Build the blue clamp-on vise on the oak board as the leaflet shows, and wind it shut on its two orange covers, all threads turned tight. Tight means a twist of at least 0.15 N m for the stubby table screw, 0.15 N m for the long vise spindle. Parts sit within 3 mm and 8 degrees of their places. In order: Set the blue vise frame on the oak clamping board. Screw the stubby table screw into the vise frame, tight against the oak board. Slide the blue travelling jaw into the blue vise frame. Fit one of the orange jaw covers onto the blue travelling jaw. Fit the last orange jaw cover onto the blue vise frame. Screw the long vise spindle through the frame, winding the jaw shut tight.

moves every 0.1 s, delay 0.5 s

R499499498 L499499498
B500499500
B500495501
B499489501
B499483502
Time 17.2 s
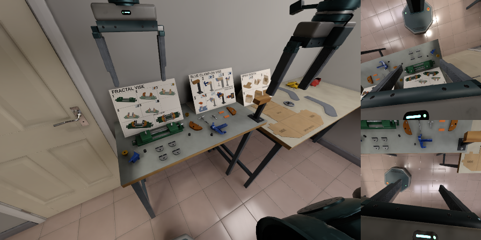C539 R587545342500600500595500530128e640491276 L470537342500600500405500470128e405485288

B499477503
B499472504
B498467504
R500499499 B498463504
B497458505
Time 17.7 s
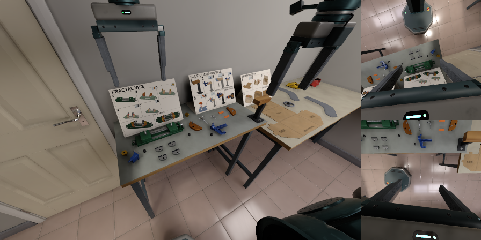C539 R588544342500600500595500530128e642491277 L470537342500600500405500470128e408485289

B497453506
B497449507
B497446507
B497443507
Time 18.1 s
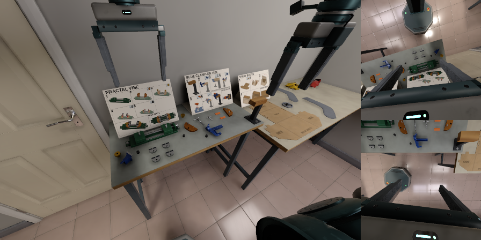C539 R587545342500600500595500530128e642491277 L470537342500600500405500470128e408485289

B497439507
B497436508
B497435508
B497433508
